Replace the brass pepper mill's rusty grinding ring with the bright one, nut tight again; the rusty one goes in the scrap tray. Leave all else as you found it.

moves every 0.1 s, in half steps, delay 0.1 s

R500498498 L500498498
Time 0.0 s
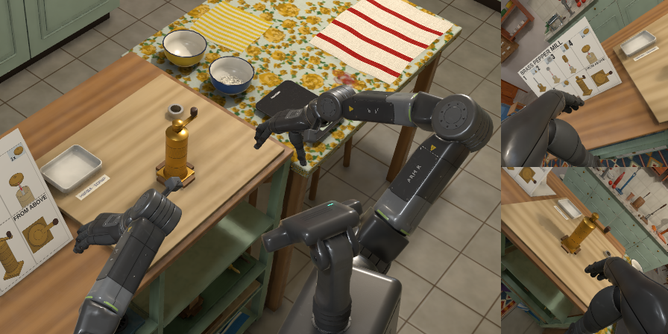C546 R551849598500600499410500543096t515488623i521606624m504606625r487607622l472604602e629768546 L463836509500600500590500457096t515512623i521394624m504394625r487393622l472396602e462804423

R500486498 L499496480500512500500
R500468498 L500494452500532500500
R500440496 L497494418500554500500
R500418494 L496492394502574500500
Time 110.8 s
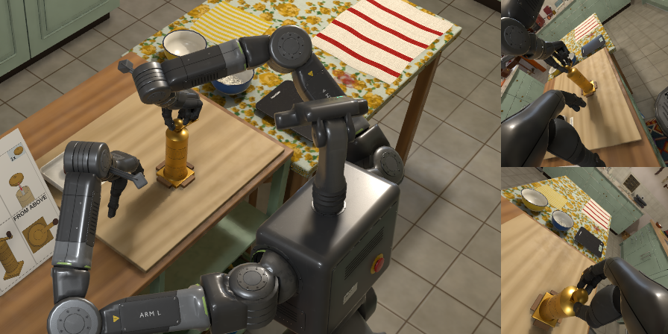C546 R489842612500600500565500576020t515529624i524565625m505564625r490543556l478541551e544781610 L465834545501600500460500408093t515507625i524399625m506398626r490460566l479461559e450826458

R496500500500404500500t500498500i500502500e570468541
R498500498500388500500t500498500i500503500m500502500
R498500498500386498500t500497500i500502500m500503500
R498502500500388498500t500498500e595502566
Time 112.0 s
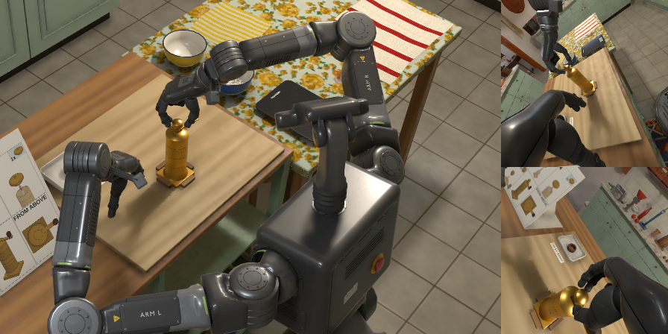C546 R490842612500600501400500504029t515525624i524569625m506569626r490540563l478540558e584791639 L465834545501600500460500408093t515507625i524399625m506398626r490460566l479461559e450826458

R494502502498404498500r500500502e485612531
R496504504498400498500e471600517
R496506504500392498500l501499501
R496502502500388500500
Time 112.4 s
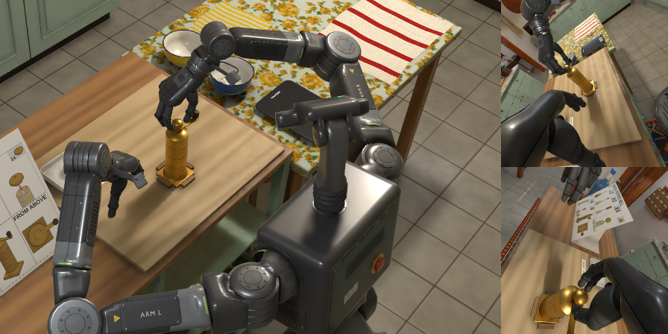C546 R490842612500600500421500438029t515525624i524569625m506569626r490540565l478540559e579811644 L465834545501600500460500408093t515507625i524399625m506398626r490460566l479461559e450826457

R496500498500386500500
R496502498500398498500e427498469
R494502498500438498500
hold
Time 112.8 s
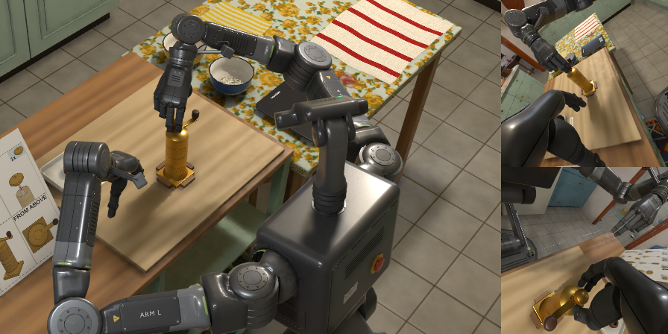C546 R489842612499600499484499401029t515525624i524569625m506569626r490540566l479539560e562816639 L465834545501600500460500408093t515507625i524399625m506398626r490460566l479461559e450826457

hold
hold
hold
hold
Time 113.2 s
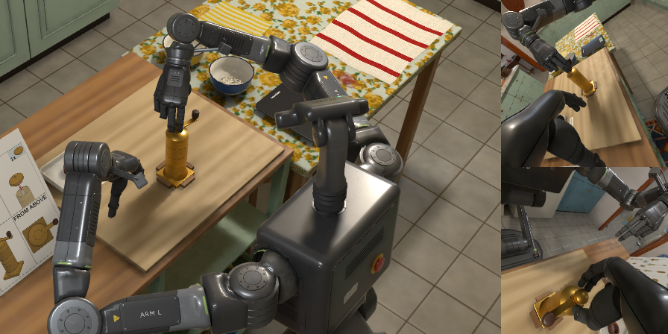C546 R489842612500600500487500401029t515525624i524569625m506569626r490540566l479539560e559815637 L465834545501600500460500408093t515507625i524399625m506398626r490460566l479461559e450826458

R496502500500496498500t500503500i500497500m500495499
R496502500500494498500t500509500i500491500
R496502500500492500500t500510500i500490500m500495500
R496502500502500500500t500501500i500495500m500495500
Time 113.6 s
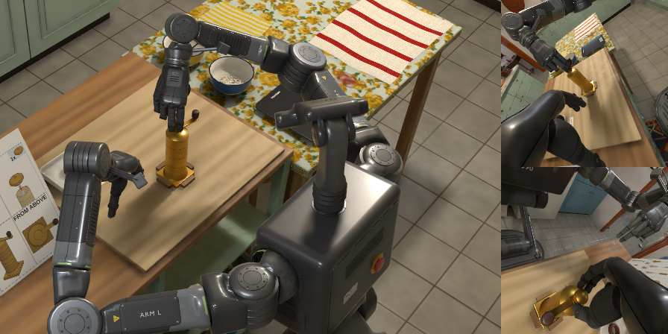C546 R489842612500600500490500400021t515528624i524564626m506565625r490540566l479539560e558815637 L465834545501600500460500408093t515507625i524399625m506398626r490460566l479461559e450826457

R496504500502542500500t500502499i499499499m500499499
R498504500500588500500t501508497i499497498m500497498r500500498l500501498e598494544
R500502502500612502500t502515496i499495498m500496498r500500497l501500497
R498500500500614502500i499494498m499495498l501500497
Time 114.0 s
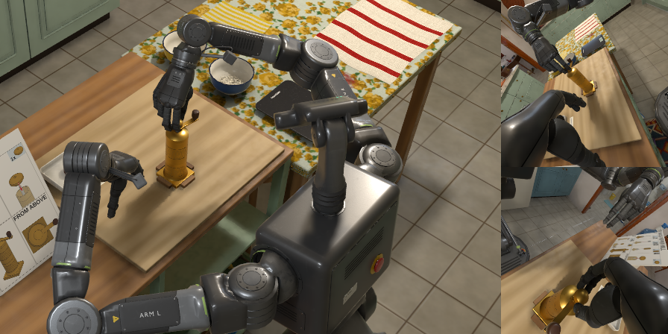C546 R489842612501600501452501412020t514529624i524564625m507565625r490540565l479539559e566814640 L465834545501600500460500408093t515507625i524399625m506398626r490460566l479461559e450826458

R496498498498606502500i499492498m499493498r500500497l501500497e587462516
R496498496498602502500r500500497
R496498496500598502500l500500498
R496498498500596502500r500500497l500500498e530452493
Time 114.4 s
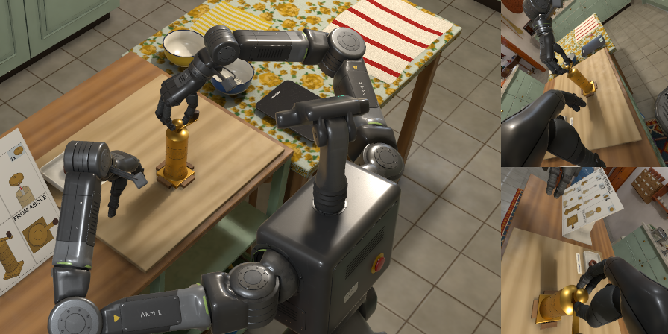C546 R490843612501600500405501470018t514530624i524563625m506564625r491540561l479539555e581807644 L465834545501600500460500408093t515507625i524399625m506398626r490460566l479461559e450826457

R496498498500596502500
R496498498500600502500i498493498r499501497l500501498
R496498496500604502500e467446471
R494498498500610502500
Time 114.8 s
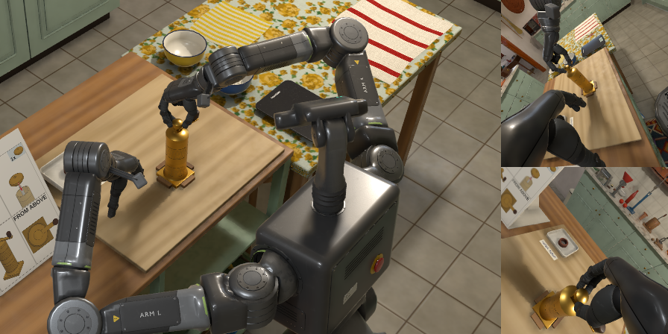C546 R490843612501600499408501539018t514530624i524563625m506564625r490540558l479540553e581798641 L465834545501600500460500408093t515507625i524399625m506398626r490460566l479461559e449826458

R494498498502614500500t504513497r500501499l500501499e432448453
R494498498502614498500e425448441
R494498498502618498500
R494498498502616498500r500501499l500501499e431462433
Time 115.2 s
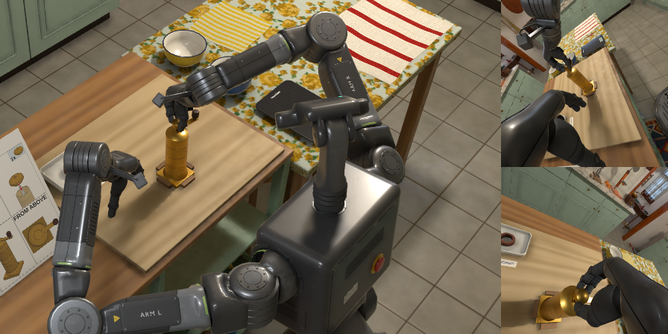C546 R489843612500600499465501594018t514530624i524564625m506564625r490541557l478541552e565787631 L465834545501600500460500408093t515507625i524399625m506398626r490460566l479461559e450826457

R496500500500618498500e437452419
R496498500502616500500e443468426
R496498500502610500500
R496498500500570498500
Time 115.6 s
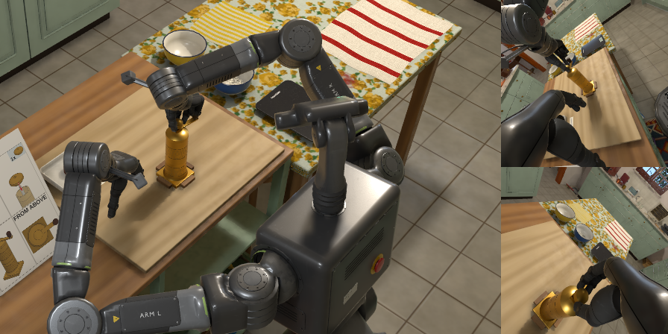C546 R489843612499600500546500589018t515530624i524564626m506563625r490542556l478542551e550780615 L465834545501600500460500408093t515507625i524399625m506398626r490460566l479461559e450826458

R496498500500528498500
hold
hold
hold
